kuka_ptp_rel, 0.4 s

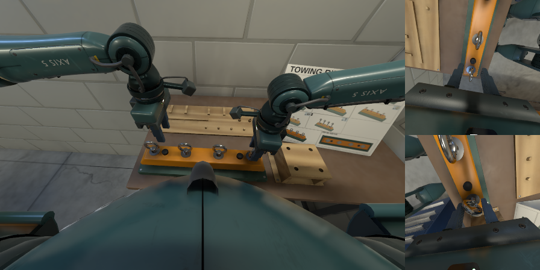R joints 111 47 -116 132 -86 73 0, 327 -162 971, 0 0 -100, 99 -15 0, 40. L joints 100 39 -89 123 -80 92 -12, 350 113 1040, 0 0 -100, -100 10 0, 40. Torso joints 416. Base. Head 0 52. Camera 104 0 1337, 62 0 -79, 0 -100 0

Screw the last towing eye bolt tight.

R: PTP_REL {A1 -0.16, A2 0.03, A3 0.17, A4 0.02, A5 -0.16, A6 0.13, A7 -24.70}
R: GRIP(0.1)
L: PTP_REL {A1 2.58, A2 15.51, A3 0.26, A4 0.00, A5 1.90, A6 3.74, A7 -15.06}
L: GRIP(40.1)
